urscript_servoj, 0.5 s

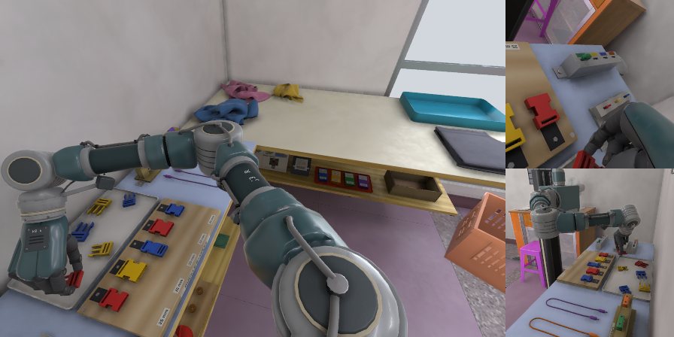R joints 83 41 -83 87 121 -85 -89, 499 -77 58, 6 7 -100, -67 74 1, 16, tips 15 24 124, 16 67 125, 6 44 71, -10 40 64, -21 39 57. Torso joints 579. Camera 95 -77 509, 36 -67 -65, -88 -47 0
servoj([1.4407, 0.7161, -1.4490, 1.5255, 2.1191, -1.4776, -1.5590])
rq_move(212)
set_thumb([0.015, 0.024, 0.124])
set_index([0.016, 0.067, 0.125])
set_middle([0.006, 0.044, 0.071])
set_ring([-0.010, 0.040, 0.064])
set_little([-0.021, 0.039, 0.057])
set_torso([0.579])

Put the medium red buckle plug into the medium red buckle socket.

servoj([1.4123, 1.0927, -1.4664, 2.1051, 1.9930, -1.1335, -1.0595])
rq_move(253)
set_thumb([0.016, 0.040, 0.120])
set_index([0.017, 0.053, 0.121])
set_middle([0.007, 0.044, 0.067])
set_ring([-0.010, 0.040, 0.059])
set_little([-0.021, 0.039, 0.053])
